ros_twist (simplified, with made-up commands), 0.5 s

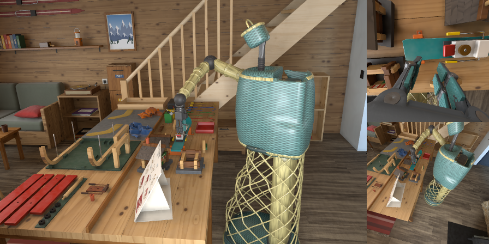R 603 52 187, 0 0 -100, -1 -100 0, 38. Base. Camera -394 1871 951, 45 -83 -32, -89 -46 -4

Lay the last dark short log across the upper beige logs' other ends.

twist: {linear: {x: 0.175, y: -0.159, z: 0.007}, angular: {x: 0.00, y: -0.01, z: -0.57}}
gripper: {position: 0.038}
cmd_vel: {linear: {x: 0.000, y: 0.000}, angular: {z: 0.000}}
